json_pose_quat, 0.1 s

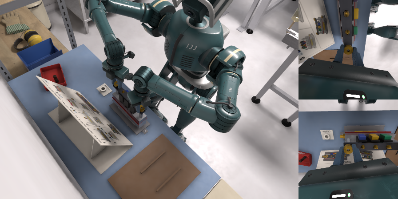R 420 -87 180, 1 0 -100, -22 98 -1, 25. L 419 86 179, 1 1 -100, -96 27 0, 25. Base. Camera 759 438 984, -41 -38 -83, -74 67 6
{"right": {"position": [0.420, -0.087, 0.180], "rotation": [0.006, -0.112, 0.994, -0.002], "gripper": 0.025}, "left": {"position": [0.419, 0.086, 0.179], "rotation": [0.006, -0.605, 0.796, 0.003], "gripper": 0.025}, "base": [0.000, 0.000, 0.000]}

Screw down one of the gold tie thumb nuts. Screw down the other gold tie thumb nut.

{"right": {"rotation": [0.007, 0.132, 0.991, 0.000], "gripper": 0.020}, "left": {"position": [0.418, 0.084, 0.179], "rotation": [0.000, -0.395, 0.919, 0.003], "gripper": 0.020}}
